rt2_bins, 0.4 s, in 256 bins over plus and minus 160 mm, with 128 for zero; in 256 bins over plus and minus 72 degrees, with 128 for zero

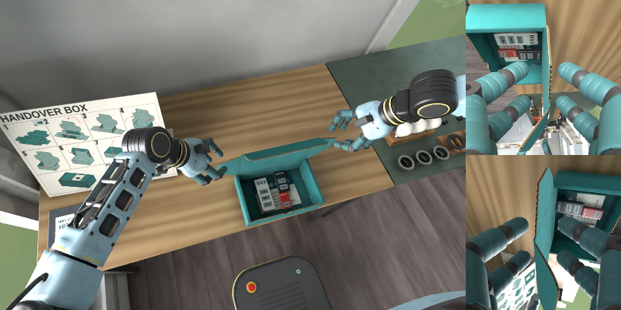R 459 -155 1045, 24 28 -93, -97 2 -24, 26, tips 19 -21 131, 19 21 131, -19 21 131, -19 -21 131. L 482 175 1011, 4 -55 -84, 100 -2 6, 25, tips 19 21 131, 19 -21 131, -19 -21 131, -19 21 131. Base. Camera 231 214 1607, 40 -14 -91, -28 -96 2

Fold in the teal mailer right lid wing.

0 142 115 109 145 143 134 195 128 128 128 128 128 128 128 128 128 128 128 128 129 128 128 128 128 128 196 128 128 128 128 128 128 128 128 128 128 128 128 128 128 128
